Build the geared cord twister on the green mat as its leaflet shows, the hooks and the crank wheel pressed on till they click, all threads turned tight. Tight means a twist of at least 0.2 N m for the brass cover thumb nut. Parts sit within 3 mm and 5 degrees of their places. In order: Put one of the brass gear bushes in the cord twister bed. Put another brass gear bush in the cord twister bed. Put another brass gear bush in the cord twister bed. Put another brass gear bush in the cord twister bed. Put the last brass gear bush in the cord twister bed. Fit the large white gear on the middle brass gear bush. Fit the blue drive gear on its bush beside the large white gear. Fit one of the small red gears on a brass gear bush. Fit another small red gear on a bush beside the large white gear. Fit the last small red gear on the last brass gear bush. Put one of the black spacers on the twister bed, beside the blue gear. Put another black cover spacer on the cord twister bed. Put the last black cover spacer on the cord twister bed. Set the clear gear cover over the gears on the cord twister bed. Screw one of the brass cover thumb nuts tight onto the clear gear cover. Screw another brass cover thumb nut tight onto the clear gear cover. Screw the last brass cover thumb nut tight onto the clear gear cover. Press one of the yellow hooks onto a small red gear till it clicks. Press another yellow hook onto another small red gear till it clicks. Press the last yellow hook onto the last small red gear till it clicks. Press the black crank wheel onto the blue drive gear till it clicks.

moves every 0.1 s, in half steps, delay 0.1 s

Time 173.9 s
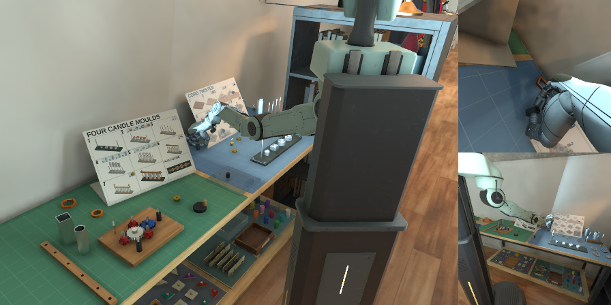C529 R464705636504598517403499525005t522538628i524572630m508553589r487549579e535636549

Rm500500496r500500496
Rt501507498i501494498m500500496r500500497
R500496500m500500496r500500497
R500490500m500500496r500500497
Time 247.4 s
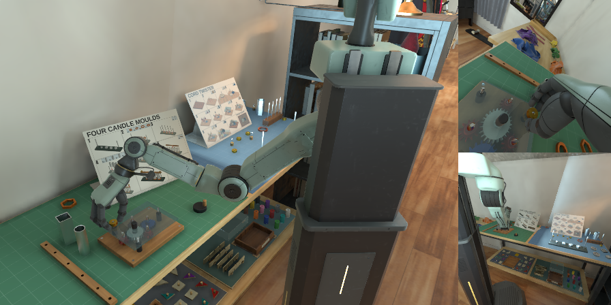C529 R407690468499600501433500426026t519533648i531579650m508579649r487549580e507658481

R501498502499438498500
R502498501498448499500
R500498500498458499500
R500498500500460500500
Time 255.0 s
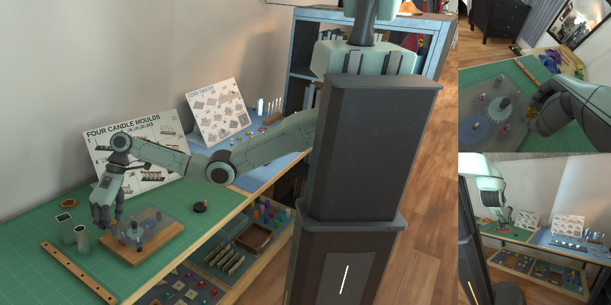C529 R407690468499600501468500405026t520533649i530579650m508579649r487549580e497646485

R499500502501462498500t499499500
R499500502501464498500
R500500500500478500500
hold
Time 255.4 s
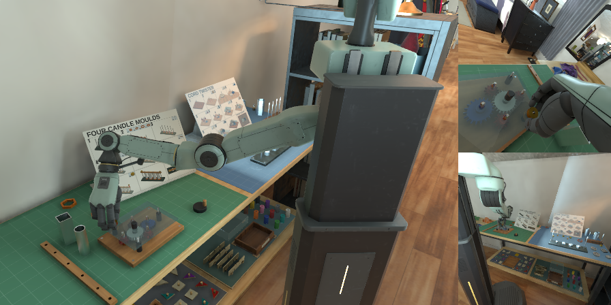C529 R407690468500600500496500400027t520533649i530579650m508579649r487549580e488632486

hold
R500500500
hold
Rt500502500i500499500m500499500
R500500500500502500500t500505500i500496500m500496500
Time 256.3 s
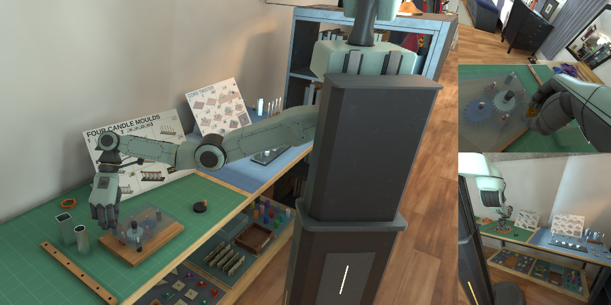C529 R407690468500600501493500400020t519536649i531576650m508575650r487549580e488632486

R502502501500508500500t502522493i499490497m499492496r500500497
R500500500498522499500t504534487i498484495m499486494r500500496
R501500498498538499500t505537484i497482493m499484492
R501500498499544502500r500500497
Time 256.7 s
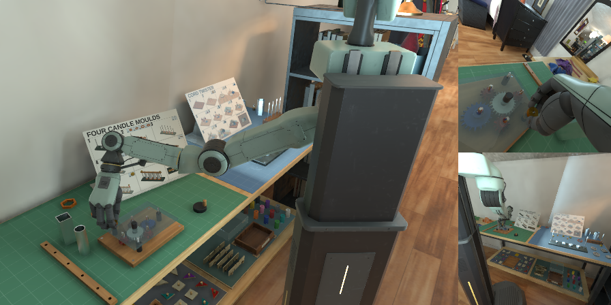C529 R407690469500600500480500402016t519539648i531574650m508574649r487549576e491637486

R501500498499546502500i497482493m499483492r500500497
R501500498500556500500r500500497
R501500498500566500500r500501497
R501500498500572500500
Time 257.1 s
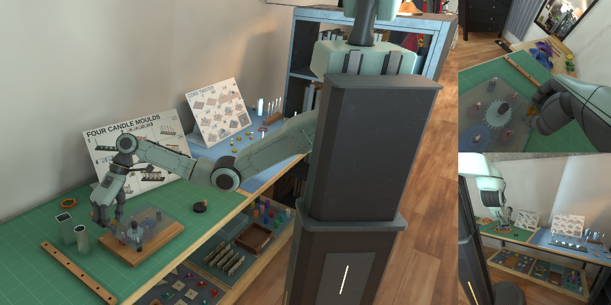C529 R407690468500600500443500418015t518539648i531574649m507574649r487549573e501651484

R499500496500574500500t506533486i497483494m500485493r500501497
R499500496501574502500t505532487i497484494m500485494r500501497
R499500496501574502500t505531488m500486494r500501497
R499500498500572500500t505530488i497485495r500501498
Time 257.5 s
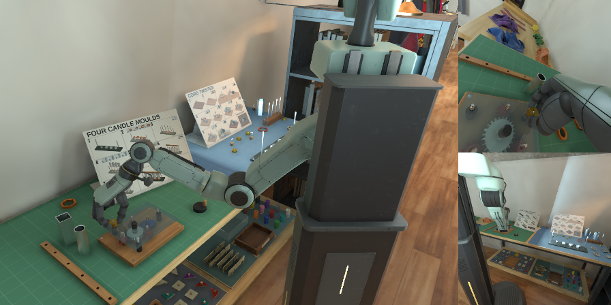C529 R407690468500600500408500462016t518539648i531574649m507574649r487550569e512663478

R499500498500572500500r500501499
R499500498502572501500
R497500497502572501500t506529489m500486494
R497500497502572501500
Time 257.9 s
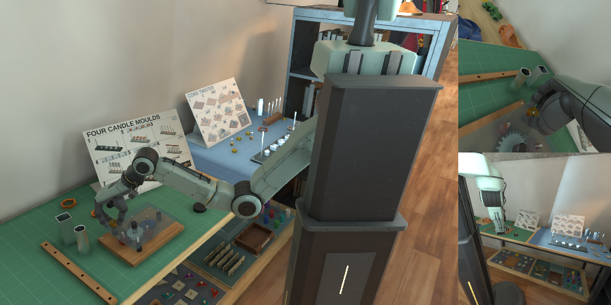C529 R407690468500600499401500516016t518539648i531574650m507574649r487551567e517667471

R497500497502574499500
R497500497502576499500
R497500497502576501500
R497500497502576501500
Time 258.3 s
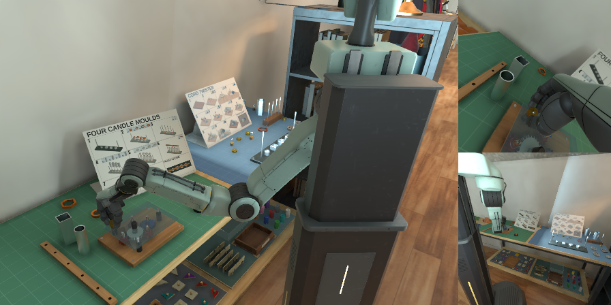C529 R407690468499600499426500567016t519539648i531574650m508574649r487551567e513664463

R496500499501576498500
R496500499501572498500
R496500499502568499500
R498498499502558499500
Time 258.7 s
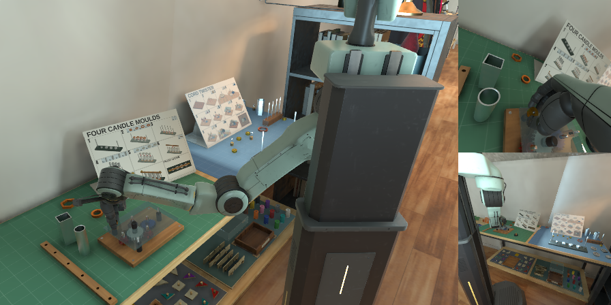C529 R407690468499600500474500596016t518539648i531574650m508574649r487551567e503653457

R498498499501546498500
R498500499499540498500
R498500499500540500500
R498498499500534500500
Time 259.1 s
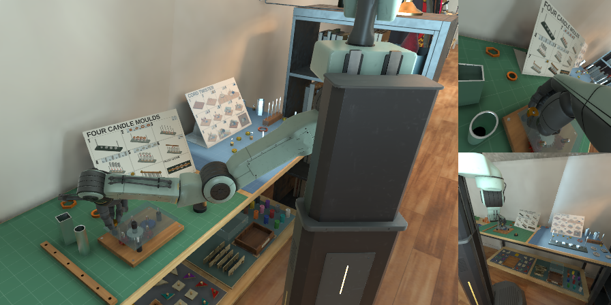C529 R406690468499600500509500600016t518539648i531574650m508575649r487551567e493640454

hold
hold
R500498500
hold
Rt507528490
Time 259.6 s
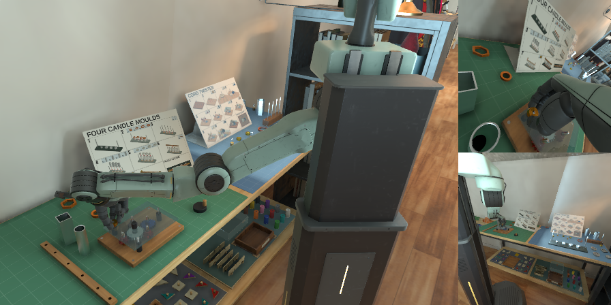C529 R406690468499600500520500598016t518539648i531574650m508575649r487551567e489632453

Rt504516495i499492497m500492497
R500500500500498500500t500502500i500499500m500499500
R500500500500496500500t500499500i500501500m500501500
R500500500500496500500
R498500499500488500500i500501500m500501500
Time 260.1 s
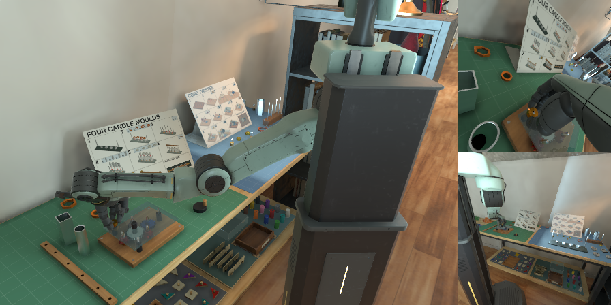C529 R406690468499600500518500598020t517537649i531575650m508576650r487551567e490633453

R498500499500470500500t500500499
R502500499500458500500t500497500i500503500m500503500
R502500499500456500500t500497500m500503499
R502500501500452500500
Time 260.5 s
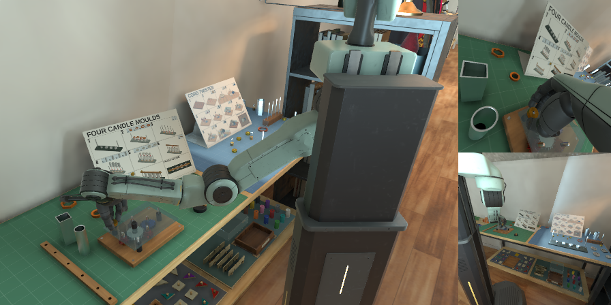C529 R406690467500600500494500600024t517535648i531578650m508579650r487551567e495642454

R502502501502442501500
R502502501502432501500t501499500m500499500r500498504
R502500501500428500500r500497507
R502500501500426500500m500499501r500498507
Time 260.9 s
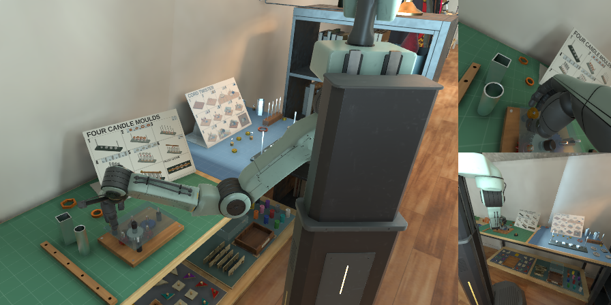C529 R406690467500600500449500586027t518533648i531579650m508580649r487550570e505656457

R501502502500424500500t501500501r500499506
R501502502498424499500r500500505
R501500502498426501500t501500500
R502502501498428501500r500500502
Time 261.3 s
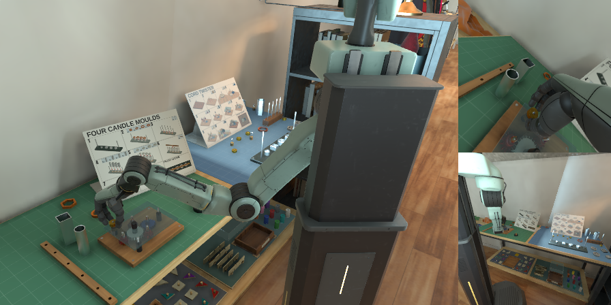C529 R407690468500600501410500543027t519533649i531579650m508579650r487548578e514665464

R502502501498430499500
R499502502498430499500
R499500502498430499500
R499500502498430499500
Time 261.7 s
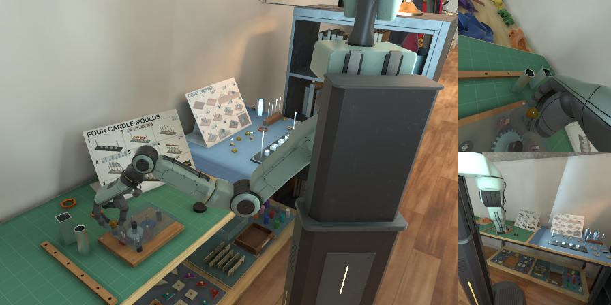C529 R407690468500600501401500490027t519533648i531579650m508579650r487548579e516667472

R499500502498428499500
R499500502496426499500
R501502502496434499500
R501500502498462499500
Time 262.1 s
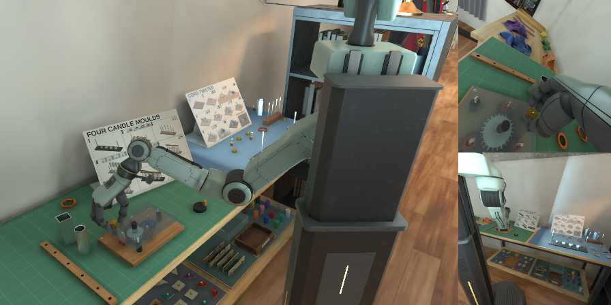C529 R407690468499600501421500439027t519533648i531579650m508579650r487548579e510661479

R500500500499488498500
hold
hold
R502500501500502500500t500501500i500498500m500498500
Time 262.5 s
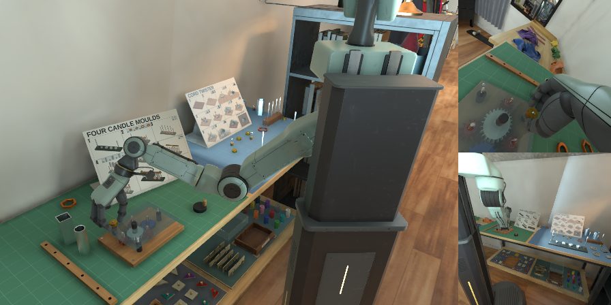C529 R407690468500600500428500431026t520533648i531579650m508579650r487548579e507658481

R500500500500504500500t500504500i500495500m500495500
R501500498500506500500m500495500
R501500498500506500500t500504500i500495500m500495500
R500500500500506500500t501506498i499497499m500497498
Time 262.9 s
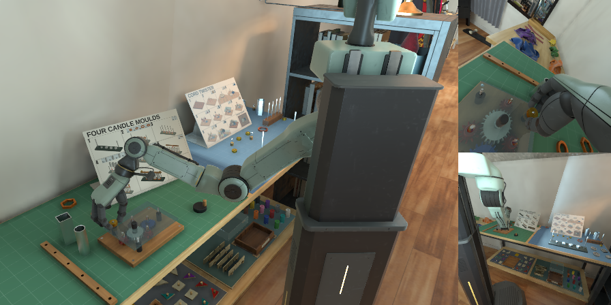C529 R407690468500600500426500433021t519535649i531575650m508575650r487548579e507658481

R502500501500510500500t503521493i498491496m500490495r500501497
R502500501500528500500t504534487i497485494m499484492r500500496
R500500500500544500500t505536485i497483493m499483491
R501498498500534500500i497482494m499482492r500500497
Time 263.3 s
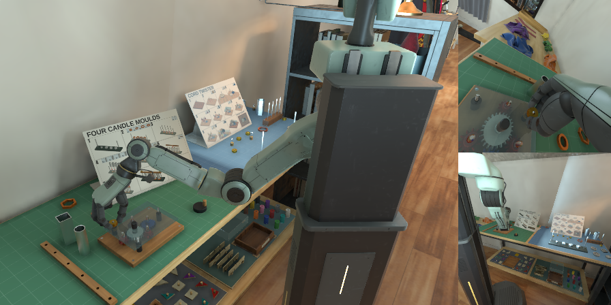C529 R407690468500600500416500446017t518538648i531573649m508574649r487549576e510661480

Rr500500497
Rr500500497
Rr500501497
hold
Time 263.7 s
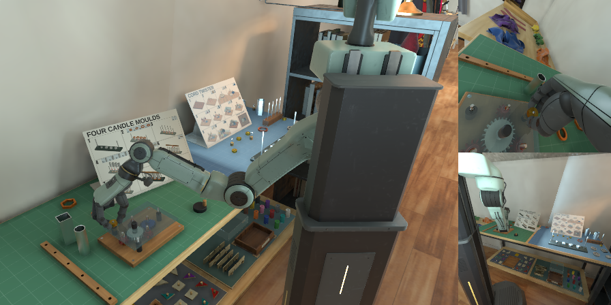C529 R407690468500600500411500455016t518538648i531573650m508574649r487549572e512663478

Rt507535485r500501497
hold
Rt508535485i497483493r500501497
hold
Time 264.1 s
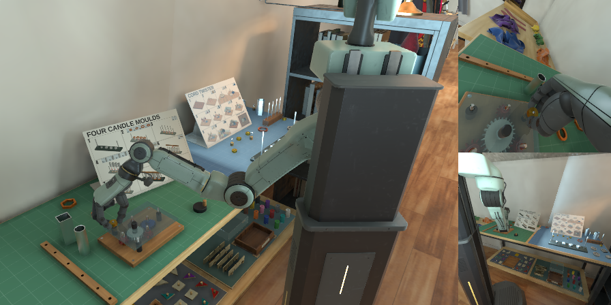C529 R407690468500600500411500455016t518538648i531573650m508574649r487550569e512663478

hold
R501500498500512500500
R501500498500522500500
R501498498500526500500
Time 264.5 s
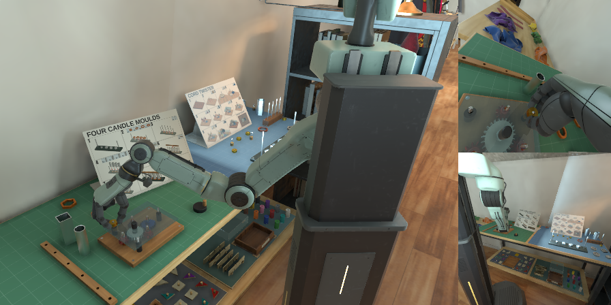C529 R407690468500600500408500460016t519538648i531573649m508574649r487551567e512663478

R501500498500526500500
R501500498500526500500
R501498498500526500500
R501500498502526501500
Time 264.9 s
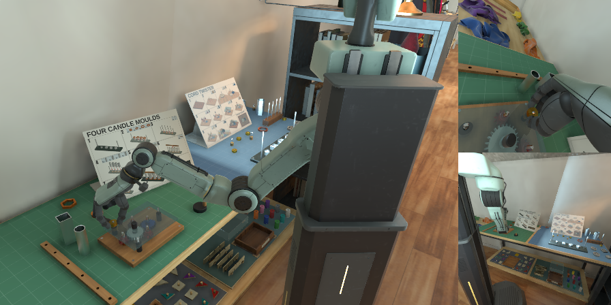C529 R407690468500600500402500479016t519538648i531573649m508574649r487551567e515665475

R501500498502526501500
R501498498500528500500
R499500498500528500500
R499500498500526500500
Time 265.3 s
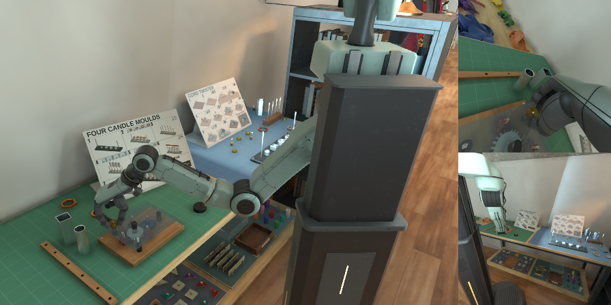C529 R407690468500600500400500499016t518538648i531573649m508574649r487551567e516667473

R501498498500526500500
R498498499500526500500
R498500499502526501500
R500498500502526501500t510536485r500501500
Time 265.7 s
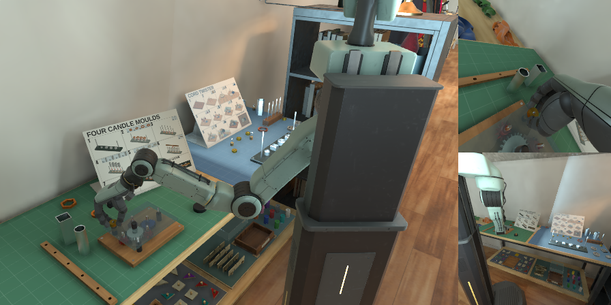C529 R407690468500600500402500518016t518538648i531572649m508574650r487551567e517667470

R500498500500526500500
R499498502500528500500t509535485i497485494m499481491
R499498502500528500500
R499498502500526500500
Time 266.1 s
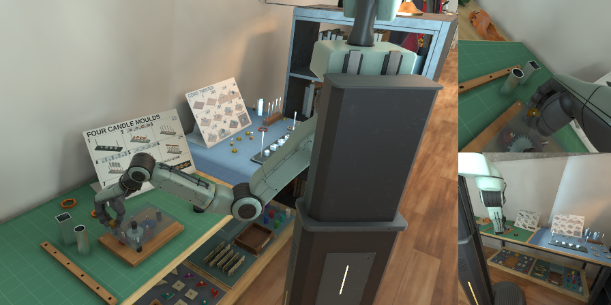C529 R407690467500600500407500538015t519538648i531571649m508575650r487552567e516666467

R500498500500526500500
R501498502500528500500
R501498502500528500500
R501498502501526498500
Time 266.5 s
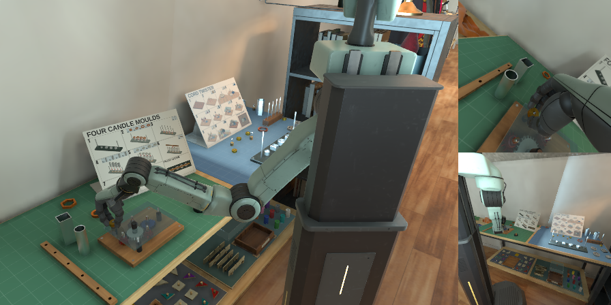C529 R407690467499600500417500555015t517539648i531571649m509576650r487552567e515665464

R501498502501526498500t512535485m498479490
R501498502500528500500
R500498500500528500500
R502498501500528500500t514536485
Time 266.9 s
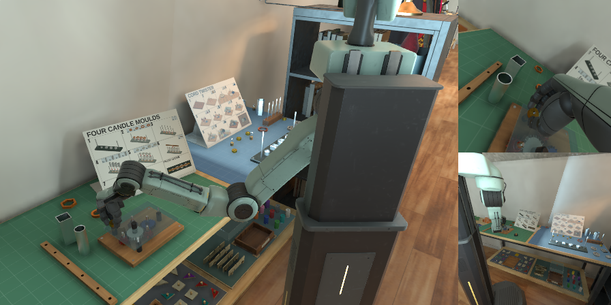C529 R406690467499600500429500571015t515539647i531571649m508575650r487552567e512663462

R502500501500526500500
R500498500501526498500
R500498500501528498500
R500500500500528500500
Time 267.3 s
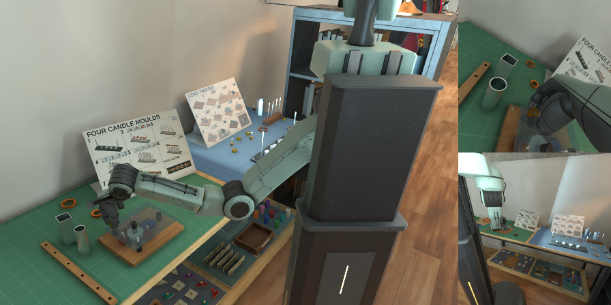C529 R406690468500600500444500583015t517538648i531571649m508575650r487552567e509659459

R502498501500526500500t514536484
R502498501500526500500
R500498500500528500500
R500498500500528500500
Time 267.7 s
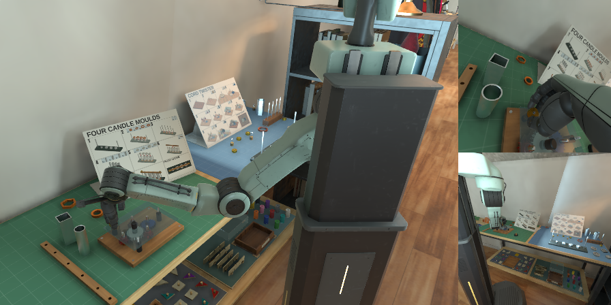C529 R406690468499600500462500592015t516538648i532571649m508575650r487552567e505655457

R500498500500526500500
R500498500501516498500t516536484i496484494
hold
Rt510534485
